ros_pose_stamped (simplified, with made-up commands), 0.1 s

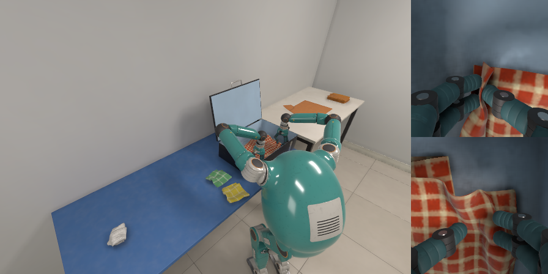R 534 -257 56, 0 -1 -100, -90 -43 0, 26, tips 0 -21 145, 12 21 146, -12 22 146. L 404 11 28, 0 -1 -100, 91 42 0, 0, tips 0 10 146, 12 -5 147, -12 -5 147. Base. Camera -578 661 1011, 80 -21 -56, -26 -97 -1
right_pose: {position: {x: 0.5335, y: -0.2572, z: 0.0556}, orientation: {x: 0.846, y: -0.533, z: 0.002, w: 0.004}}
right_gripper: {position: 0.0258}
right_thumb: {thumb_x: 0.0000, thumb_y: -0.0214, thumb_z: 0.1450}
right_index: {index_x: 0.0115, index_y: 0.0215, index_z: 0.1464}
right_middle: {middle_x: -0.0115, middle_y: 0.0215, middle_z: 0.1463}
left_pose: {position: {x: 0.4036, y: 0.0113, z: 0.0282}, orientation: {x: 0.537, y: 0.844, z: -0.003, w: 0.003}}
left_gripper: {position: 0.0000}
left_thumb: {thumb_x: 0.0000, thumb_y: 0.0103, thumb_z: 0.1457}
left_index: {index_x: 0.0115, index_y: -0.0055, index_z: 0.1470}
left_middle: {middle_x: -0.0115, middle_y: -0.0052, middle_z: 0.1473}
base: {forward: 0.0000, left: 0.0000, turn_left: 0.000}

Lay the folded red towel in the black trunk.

right_pose: {position: {x: 0.5262, y: -0.2609, z: 0.0536}, orientation: {x: 0.846, y: -0.532, z: 0.002, w: 0.004}}
right_gripper: {position: 0.0123}
right_thumb: {thumb_x: 0.0000, thumb_y: -0.0114, thumb_z: 0.1420}
right_index: {index_x: 0.0115, index_y: 0.0135, index_z: 0.1444}
right_middle: {middle_x: -0.0115, middle_y: 0.0135, middle_z: 0.1443}
left_pose: {position: {x: 0.4036, y: 0.0112, z: 0.0285}, orientation: {x: 0.537, y: 0.844, z: -0.003, w: 0.002}}
left_gripper: {position: 0.0001}
left_thumb: {thumb_x: 0.0000, thumb_y: -0.0240, thumb_z: 0.1232}
left_index: {index_x: 0.0115, index_y: 0.0212, index_z: 0.1313}
left_middle: {middle_x: -0.0115, middle_y: 0.0228, middle_z: 0.1303}
base: {forward: 0.0001, left: 0.0000, turn_left: 0.000}
